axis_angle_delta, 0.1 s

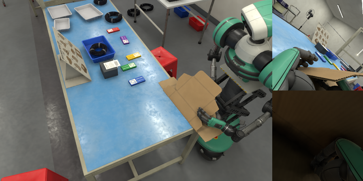R 408 -24 760, 62 0 -78, 78 0 62, 0, tips 16 51 120, 22 57 127, 4 57 125, -13 51 122, -28 52 109. L 369 127 836, -20 -98 -6, -96 21 -18, 93, tips 15 7 124, 21 -101 125, 4 -101 125, -12 -101 121, -27 -100 104. Base. Camera 1055 564 1794, -26 -59 -76, -92 39 1

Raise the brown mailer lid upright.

right position: 0.1 0.0 -0.9; rotation: -0.15 0.98 0.12 0.9; gripper: 0.0; thumb: 0.0 -0.6 0.3; index: -0.1 -0.8 -0.3; middle: 0.0 -0.1 0.0; ring: 0.0 -0.1 -0.1; little: 0.0 0.0 0.0
left position: 3.1 -0.2 2.2; rotation: 0.21 0.97 -0.06 7.9; gripper: 9.3; thumb: 0.0 0.0 0.0; index: 0.0 0.0 0.0; middle: 0.0 0.0 0.0; ring: -0.1 0.1 0.1; little: 0.0 1.0 0.4
